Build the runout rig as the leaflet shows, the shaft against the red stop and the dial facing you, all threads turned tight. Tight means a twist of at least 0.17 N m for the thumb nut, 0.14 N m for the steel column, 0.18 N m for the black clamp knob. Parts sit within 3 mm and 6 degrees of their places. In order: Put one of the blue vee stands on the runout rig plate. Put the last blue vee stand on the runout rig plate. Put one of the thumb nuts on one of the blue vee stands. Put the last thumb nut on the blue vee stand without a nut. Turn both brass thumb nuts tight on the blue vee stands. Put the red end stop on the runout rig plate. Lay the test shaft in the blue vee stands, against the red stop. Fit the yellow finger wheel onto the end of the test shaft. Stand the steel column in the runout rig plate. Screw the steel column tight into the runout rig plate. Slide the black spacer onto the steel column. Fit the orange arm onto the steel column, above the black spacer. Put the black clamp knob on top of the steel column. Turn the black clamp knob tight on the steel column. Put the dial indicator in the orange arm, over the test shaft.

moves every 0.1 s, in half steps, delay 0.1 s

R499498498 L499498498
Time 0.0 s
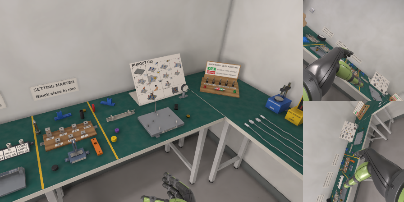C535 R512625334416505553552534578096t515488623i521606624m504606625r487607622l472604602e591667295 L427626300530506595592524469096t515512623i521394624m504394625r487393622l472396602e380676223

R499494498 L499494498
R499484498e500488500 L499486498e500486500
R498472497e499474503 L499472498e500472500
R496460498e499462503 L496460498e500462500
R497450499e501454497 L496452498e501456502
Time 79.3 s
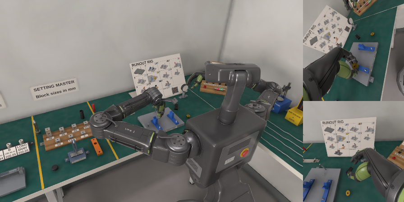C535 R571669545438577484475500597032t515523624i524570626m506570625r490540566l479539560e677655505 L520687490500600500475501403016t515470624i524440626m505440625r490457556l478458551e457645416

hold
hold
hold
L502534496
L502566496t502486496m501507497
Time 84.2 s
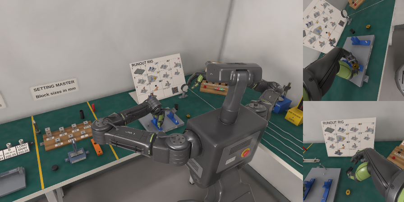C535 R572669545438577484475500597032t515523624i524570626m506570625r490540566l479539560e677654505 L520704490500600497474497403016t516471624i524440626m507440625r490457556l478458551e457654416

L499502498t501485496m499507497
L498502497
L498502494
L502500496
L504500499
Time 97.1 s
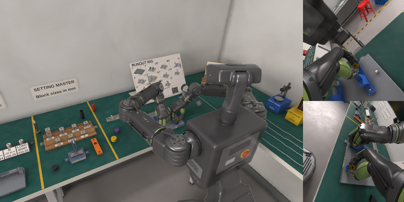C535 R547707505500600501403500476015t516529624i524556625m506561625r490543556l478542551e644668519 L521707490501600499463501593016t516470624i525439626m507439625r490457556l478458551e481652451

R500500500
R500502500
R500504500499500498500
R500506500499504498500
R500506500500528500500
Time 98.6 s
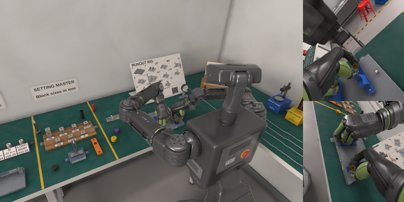C535 R547708505500600500403500526015t515528624i524556625m506561625r490543556l478542551e644669519 L521707490501600499463501593016t516470624i524439626m506439625r490457556l478458551e481652451

R503500501502456499500t499497500i500503500m500503500 L498498501501456502500t500503500i500497500m500497500
R503502501500428500500t499495500i500504500m500505500 L497498499501430502500t500505500i500495500m500496500e460502464
R502500499500414500500t499494500i500511500m500508500r500498504l501498504 L499500498501418502500t500507500i499492499m500493499r500502503l501502502
R502498499500410500500t500498500i500512499m500505500l500499503 L499498498498414501500i499493499r500501503l500501502
R499496498500412500500t501500500i499510500r500498507l501498506e458498506 L498498497500414500500t499506501i499496500m500497500r500502507l501502505e450500439
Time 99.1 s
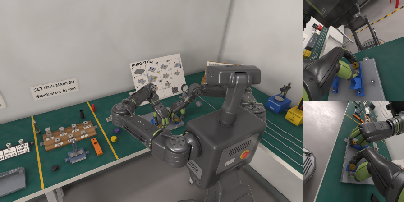C535 R548708505501600500402501478026t514523624i524563625m506567625r490543556l478541552e645668519 L520707490500600500425500566025t516474624i524433626m507433625r490457557l478458552e473653443

R499498498500412500500t501502500i499503500r500500504 L497500495500414500500t499500500i500500501l500501503
R499496498501412502500i499499501r500500504l500500503 L498500497500416500500i500502500r500501503
R501498497501412502500l500500502 L499500496500416500500t500497500r500500502l500501503e464488438
R502496499500412500500i500498500r500500502l500500502 L502498496501416502500r500500502l501501503
R503498501500412500500 L501498497500416500500
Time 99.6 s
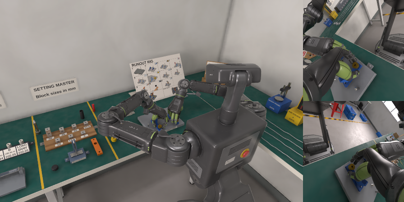C535 R547708505500600500459500409031t515524624i523570626m506569625r490541564l478539558e629669521 L520707490500600500402500483031t515476624i524431625m507430625r490459564l478461557e461652426

R502500499500420500500r500499502 L501500497502422499500r500500502l500500502e484468458
R500498500500426500500 L502498499502430499500e494448473
R502498499500430500500e441474494 L502498499500434500500
R503498501501434502500e447454497 L503498498498436501500e500474493
R501498502503438501500e453446495 L503498498500438500500e496514493
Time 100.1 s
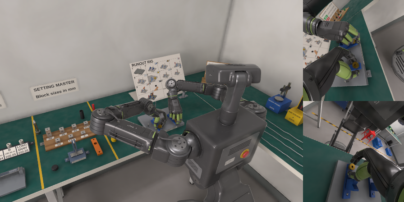C535 R547708505500600499530499405029t515525624i523569625m506569625r490540566l479539559e610666520 L519708490499600500435500424030t515476625i524431625m507430625r490459566l478461560e458640416

R500500500500458500500 L502500499502458499500
R496498498500484500500e483484497 L498496501502482499500
Rt497496500
R501500502
Rt498495500 L503500501
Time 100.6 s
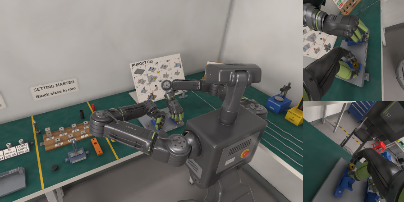C535 R547707505500600500553500415027t516528624i523569625m506569625r490540566l479539559e604658519 L519708490500600500457500410030t515476625i524431625m507430625r490459566l478461560e457642415

Rt498494500
L503498501
Rt499493501 L504500502
hold
Rt499492501
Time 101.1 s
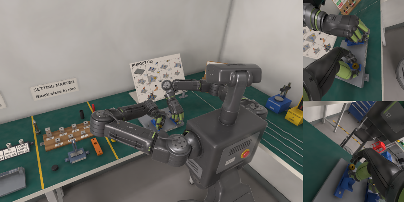C535 R548707505500600500553500415028t515526624i523569625m506569625r490540566l479539559e604658519 L520708490500600500456500410030t515476625i524431625m507430625r490459566l478461560e457642416

L502498499
hold
Rt500502500i500495500m500496500 Lt500495500i500504500m500505500
Rt500504500
Ri500495500m500496500 Lt500495500i500504500m500505500
Rt500504500i500495500m500496500 Lt500500499i500504500m500505500
R502500499500500500500t500503500i501500500m500496500 Li500504500m500504500
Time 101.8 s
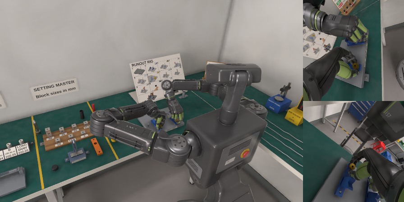C535 R547707505500600500553500415020t515530624i524565625m506565625r490540566l479539559e604658519 L520708490500600500457500410022t515472625i524435625m507435625r490459566l478461560e457642416

Rt501500500i500499500m499500500 Lt500499500i500502501m500501500
Rt501505499i499496499m500498499r500500499l500500499 Lt500493499i499500500m500501499r500500499l501500499
Rt501509497i499494498m500496498r500500497l501500497 Lt501487497i499503498m499503498r500500497l501499498
Lt501483495i499505497m499506497l501500497
Rt500509497i499493498m500494498r500500497 Lr500500497
R502498499500506500500r500500497l501500498 L503498501500506500500i499506499r500500497l501500497
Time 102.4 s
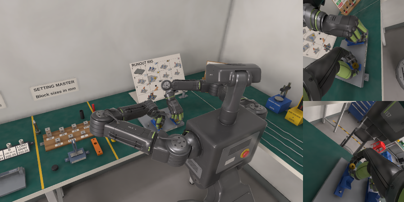C535 R547708505500600500553500415017t515532624i524563625m506564625r490540564l479539557e604658519 L520708490500600500457500410017t515470624i523437625m506440624r490459564l479461558e457642416

R502498499500528500500l500500498e516486506 L504496499500530500500
R502498499500550500500t501509498r500500497l500500498 L504496499500554500500i499507498r500500497l500500498
R502498499500558500500t501511497r500500497l500500498e547494512 L503496501500564500500r500500497l500500498e503502512
R502498499500562500500t501512497i499493498l500501498 L503496501500568500500l500500498
R502498499501566502500r499501497l500501498 L504496499502572499500r500499497l500499498
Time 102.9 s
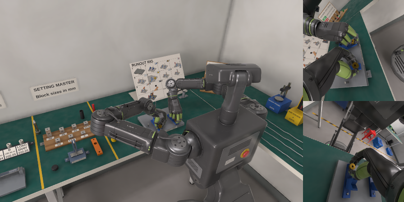C535 R547708505501600500518500402016t515532624i524563625m507563625r491540559l479539554e610656521 L520708490500600499425499434016t515469624i523437625m506440624r490460559l479461554e458642417

R502498499501572502500 L503496498502580499500
R502498499500578500500l500501499 L503496498500588500500
R501500497498584501500 L502496499500592500500r499499499l500499499e531522566
R499500498499586503500r500502499l500501499 L502496499500594500500
R499498498500586500500 L502496499500594500500e547504574
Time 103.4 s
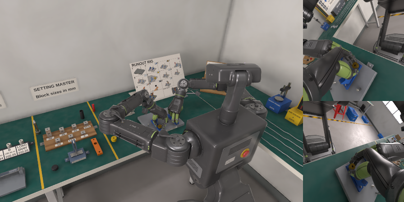C535 R548708506500600500447500415016t515532624i524562625m507563625r490541557l478541552e629657523 L520708490500600500400500508016t515469624i524436625m506440624r490458557l479459552e462651428

R499498498500586500500t502514496i498492498m499494498 L501496497500594500500i499508498r500499499l500499499
R499498498500582500500r500501499e546472493 L501496497500590500500
R497498499500576500500 L501496497500582500500
R497500499500574500500 L499496498501568502500
R498500497500572500500 L498496497501538502500
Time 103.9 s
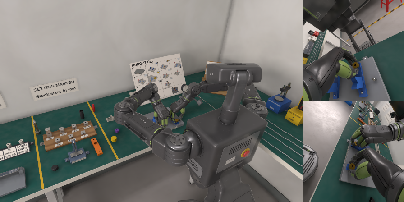C535 R548708506501600500405501469016t515532624i524562625m506562625r490543556l478542551e644652521 L521708490501600499434501575016t515469624i524436625m506440624r490457556l478458551e476652446

R497500499500570500500e502534499 L498494497501512502500e504498507
R497498499500548500500
R497498499501522502500
hold
Li498510497m500505498
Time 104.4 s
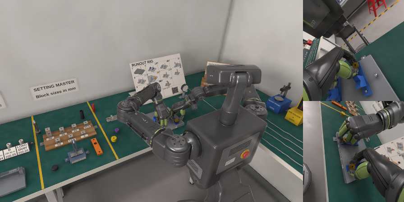C535 R548708505499600500402499518016t515531624i524561625m506562624r490543556l478542551e645655521 L521708490500600500448500585016t515468624i524436625m506440624r490457556l478458551e479652449

Rt501513496i499495498m500497499 Lt500489497i499508498m500504499
R497498499500494500500t500505498i500498499m500499499 L497496499500496500500t500495499i499503499m500502499
R497498499500488500500t500499500i500501500m500501500 L496498498500488500500t500501500i500499500m500499500
R497498499502466499500t500497500i500503500m500503500 L496498498500462500500t500503500i500497500m500497500e478496481
R497498499502438499500t500496500i500505500m500505500e496500501 L498498497500434500500t500505500i500496500m500496500
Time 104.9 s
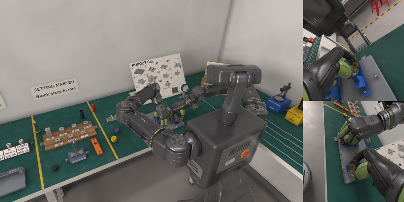C535 R548708505499600500401499514018t515530624i524562625m506562624r490543556l478542551e646655521 L521708490500600500444500583017t515469624i524435626m506439625r490457556l478458551e478653448

R499498498500424500500t500495500i500507500m500506500r500500503l500499503 L498498497500420500500
R499498498500422500500t500496500i500505500r500499504 L499500498500414500500
R501498497500420500500t500498500m500502501r500498507l501498506 L501498497502412499500m500497500r500501502l500501502e451494437
R501498497500416500500 L499498496502412499500t501501501r500501504l500501503
R501498497501416502500r500500504l500500503 L499498496500410500500t501502501m500497501r500503505l501503504
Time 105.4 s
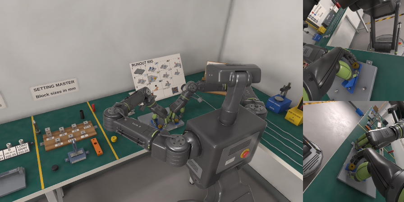C535 R547708506500600500419500442030t515524624i524569625m506569625r490541561l478540555e641657521 L520708490500600500401500516026t514474624i524431626m506434625r490458557l478459552e466652434

R501500497500416500500m501500500r500500502l500500502 L501500497500408500500r500501506l501501505e469478439
R502498499500420500500r500500502l500500502 L501498497501414502500t500501500
R500498500501428502500 L501498497500422500500m501499500r500500504l500500503e487454463
R502498499500434500500r500500502 L502498499500428500500e497442478
R502498499500438500500r500499501 L502498499500434500500r500500502l500500502
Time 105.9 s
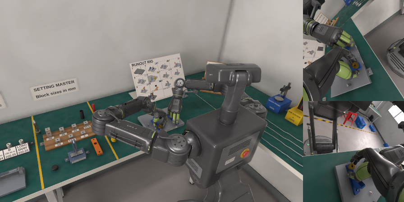C535 R547708505500600500479500402030t515524624i524569625m507569625r490541565l478539559e624660522 L520708490499600500420499440030t515475624i524431626m506431625r490460564l478461558e458644419

R502498499500442500500 L503498498500440500500e504472495
R500498500503446501500 L503496498502442499500r500500501e499506496
R500500500503438501500 L502496499502460499500
R502500499500426500500e436474487
R499498498500446500500
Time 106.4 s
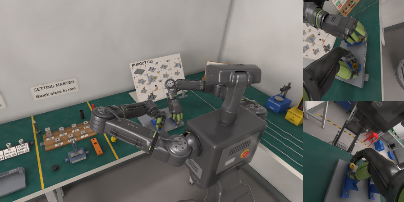C535 R548708505500600500538500407029t518525624i524569625m507569625r490540566l478539559e609660520 L520708490500600500456500410030t515475624i524431626m507431625r490460566l478460559e458638416

R496498498500478500500t495498500 L500500500
Rt493496500e493492497
Rt493495500 Le497510499
R496500501t494494501
Rt496493501
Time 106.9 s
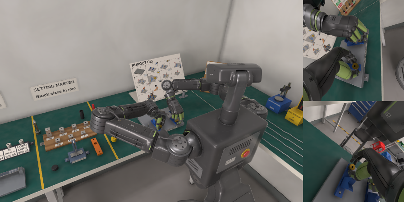C535 R548707505500600499553500415026t515528624i524569625m507569625r490540566l478539559e604655519 L520708490500600500456500410030t515475624i524431626m507431625r490460566l478460559e458639416

Rt497492501
hold
Rt498492501
Rt499492501
Rt499491500
Rt500492500 L500498500
Rt500491500
hold
Rt501502501i500495500m500495500 Lt500495500i500506500m500505500
Rt501504500 L502498499
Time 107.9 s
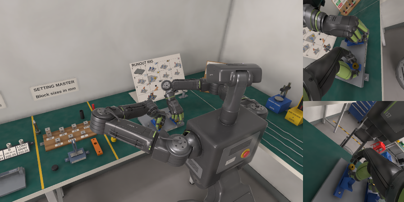C535 R548707505500600500554500416028t514526624i524569625m507569625r490540566l478539559e603655519 L520708490500600500456500410030t515475624i524431626m507431625r490460566l478460559e458639416

Rt501504500m500495500 Lt500495500i500506500m500505500
Rt501504500i500495500m500495500 Lt500495500i500504500m500505500
Rt500502499i499498499m500498499 Lt500495499i500503499m500502499
Rt501507498i499496499m499496498r500501498l501500499 Lt501490497i499505498m499503498r500500497l501500498
Rt501513496i498494498m499493497r500500497l501500497 Lt501485495i499508497m499505497
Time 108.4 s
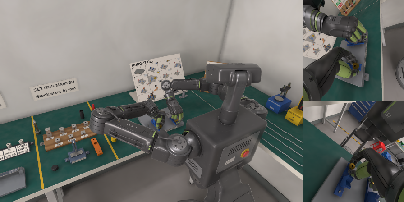C535 R547707505500600499553499415019t515531624i524565626m507564626r490540566l478539559e603655519 L520708490500600500456500410019t515471625i524437626m507438625r490460566l478460559e458639416

Rt501514496i499493498m499493497 Lr500500497l501500497
R502498499501510502500i499492498m500493497r500500497 L502498499500508500500t502485496i499509498m500505499r500500497e504488502
R502498499501532502500m500493497r500500497l500500498 L502498499500532500500i498509497m500504499r500500497l500500498e504486502
R503498498500548500500t501511497m500494498l500500498 L504496499500552500500i498510497r500500497l500500498
R502498499500556500500t501508498i499495499m500495499r500500497l500501498 L504498499500560500500t501486496r500500497l500500498e502510511
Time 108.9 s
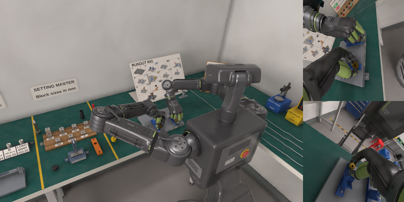C535 R547708505500600500544500410016t515533624i524564625m506563625r490540562l479540556e606656520 L520708490500600500446500416016t515469624i524437626m506440624r490460562l479460556e458637416

R502498499500560500500l500501498 L503498501500566500500
R502498499500562500500r500501497l500501498e552500509 L502496499500570500500m500503499r500499497l500499498
R502500499500568500500m500496498l500501498 L502498499502576499500
R502500499500578500500l500501498 L502498499502584499500
R501500497500584500500r499501499e579498503 L502496499500592500500r499499499l500499498
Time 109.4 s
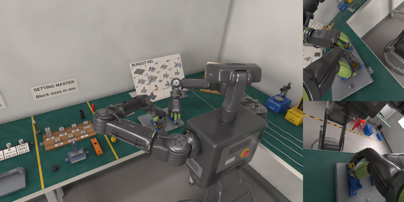C535 R547708506500600500486500401017t515532624i524564625m506563625r490541558l478541553e620657522 L520708490500600500407500464016t515469624i524437626m506440624r490459558l479459553e459645422

R501498497500586500500r499501499 L502496499500594500500e540520572
R501498497501586502500t501510497 L501496497502594499500
R499498498501586502500m500497499r500501499e563480494 L501496497503594501500r500498499e550504572
R499498498498582501500 L501498497501590502500
R498498497498576501500r500502499 L499496498499584503500e552496557
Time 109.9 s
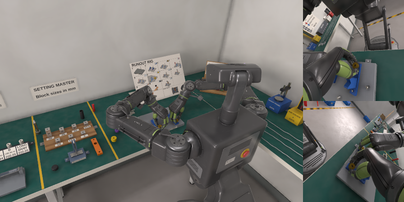C535 R548708506501600501419501442017t514532624i524564625m506563625r490542557l478542551e640654522 L521708490501600500413501549016t515469624i524437626m506440624r490458556l478459551e470651439

R498498497500574500500 L499496498500572500500
R498500497500572500500t502511497i499495499m500496499 L497496499500542500500
R496500498500570500500t503513496i499494498e502524499 Le508500509
R494498499500552500500t503515495m500495498e496538501
R496498501500524500500
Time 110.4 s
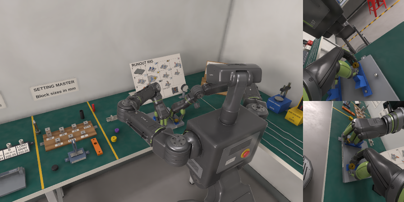C535 R548708506500600500400500507016t514531624i524563625m506562625r490543556l478542551e645651521 L521708490501600500448501585016t515468624i524436626m506439625r490457556l478459551e479651449

Li498512496
hold
Rt503514496 Lt501487496
R497498499500496500500t502507498i499498499m500498499 L498496497501496502500t500494498i499505498m500502499e498490497
R497498499500490500500t500499500i500501500m500501500 L496498498501490502500t500501500i500499500m500499500
